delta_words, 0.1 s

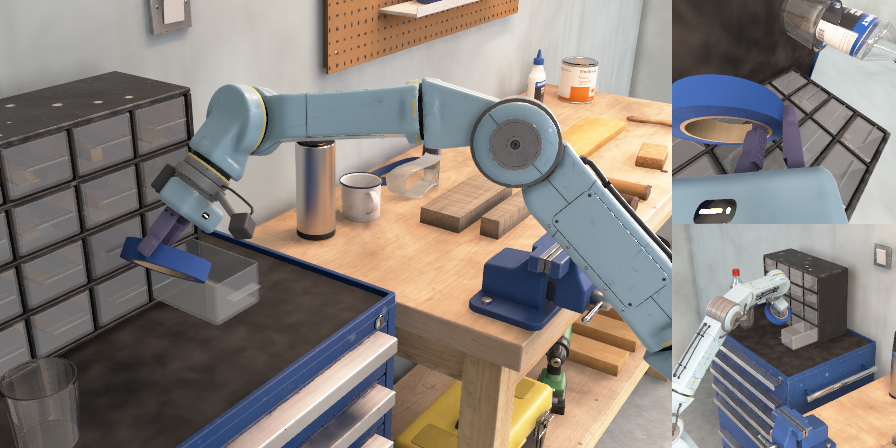R -224 435 890, -59 69 -42, -19 -62 -76, 18. Base. Camera 606, 0 41 91, 100 0 0

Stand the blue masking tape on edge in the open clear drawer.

R right 11 up 20 away 23 tipnear 8 cw 3 tipleft 4 close 18
